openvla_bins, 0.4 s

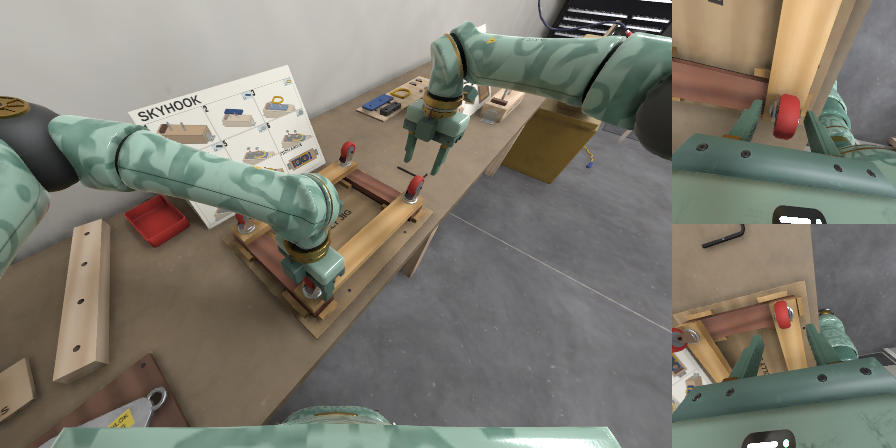R 198 -141 559, 0 64 77, 73 53 -44, 59. L -42 111 462, 0 64 77, 73 52 -44, 59. Base. Head 0 50. Camera 501, 0 -64 -77

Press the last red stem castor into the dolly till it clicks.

128 124 123 128 128 128 138 127 116 114 128 128 128 138 128 128 128 128 128
